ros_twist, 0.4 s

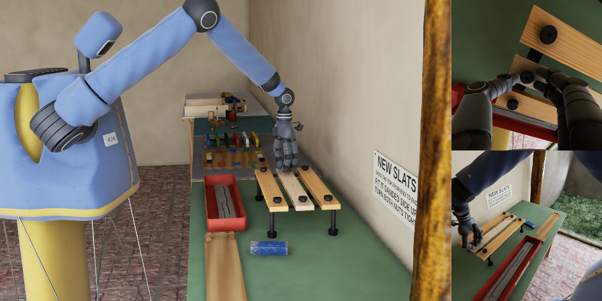R 712 293 141, -1 0 -100, 60 -80 0, 28, tips 0 -26 176, 15 25 178, -15 25 178. Base. Camera 926 -1608 650, -22 95 -23, 97 22 -3

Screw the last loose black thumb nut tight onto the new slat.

twist: {linear: {x: -0.003, y: 0.000, z: -0.003}, angular: {x: 0.00, y: 0.00, z: 1.47}}
gripper: {position: 0.019}
thumb: {thumb_x: 0.000, thumb_y: 0.010, thumb_z: 0.000}
index: {index_x: 0.000, index_y: -0.013, index_z: 0.000}
middle: {middle_x: 0.000, middle_y: -0.009, middle_z: 0.000}
cmd_vel: {linear: {x: 0.000, y: 0.000}, angular: {z: 0.000}}
